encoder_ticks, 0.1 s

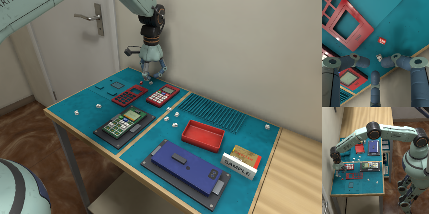R joints -8 61 59 0 55 -8, 641 93 36, -1 1 -100, 96 27 -1, 24, tips 0 -20 133, 17 10 133, -17 10 133. Torso joints 310. Base. Camera 34 -376 471, 66 44 -61, 58 -81 4
1958,2738,2724,2045,2677,1960,24,0,-20,133,17,10,133,-17,10,133,310,0,0,2048

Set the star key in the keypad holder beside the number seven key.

1956,2768,2688,2041,2674,2007,23,0,-20,133,17,10,133,-17,10,133,310,0,0,2048
